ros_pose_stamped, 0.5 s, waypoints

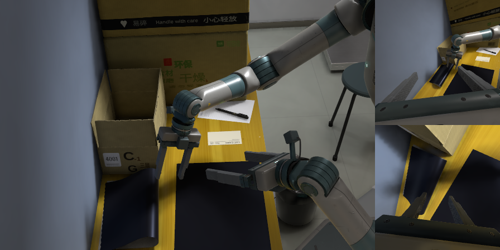R 745 35 124, 28 23 -93, -90 -27 -34, 70. L 562 320 435, 68 -61 -41, -72 -65 -23, 128. Camera 622 1292 1389, 3 -76 -64, -100 0 -5
right_pose: {position: {x: 0.7450, y: 0.0351, z: 0.1236}, orientation: {x: -0.795, y: 0.578, z: -0.048, w: 0.177}}
right_gripper: {position: 0.0701}
left_pose: {position: {x: 0.5622, y: 0.3197, z: 0.4345}, orientation: {x: 0.741, y: -0.398, z: 0.526, w: 0.129}}
left_gripper: {position: 0.1280}

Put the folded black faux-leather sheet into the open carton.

right_pose: {position: {x: 0.7932, y: 0.0764, z: 0.0905}, orientation: {x: -0.714, y: 0.662, z: -0.087, w: 0.211}}
left_pose: {position: {x: 0.5623, y: 0.3197, z: 0.4345}, orientation: {x: 0.740, y: -0.398, z: 0.527, w: 0.129}}
